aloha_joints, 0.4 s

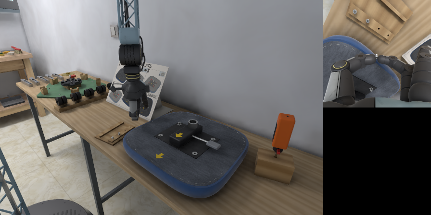R joints -14 71 -9 113 -60 -11 2, 559 51 874, 2 3 -100, 36 93 3, 3, tips 0 -15 158, 30 113 167, 0 11 160, -30 110 168. Torso joints 850. Base. Camera 424 -736 1288, 28 86 -43, 95 -31 -2
[-0.237, 1.245, -0.155, 1.978, -1.050, -0.200, 0.032, 0.02, 0.000, -0.015, 0.158, 0.030, 0.113, 0.167, 0.000, 0.011, 0.160, -0.030, 0.110, 0.168, 0.850, 0.000, 0.000, 0.000]

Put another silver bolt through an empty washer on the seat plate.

[-0.105, 1.225, -0.210, 1.906, -1.571, -0.228, 0.394, 0.00, 0.000, -0.012, 0.157, 0.030, 0.114, 0.166, 0.000, 0.007, 0.158, -0.030, 0.108, 0.169, 0.850, 0.000, 0.000, 0.000]
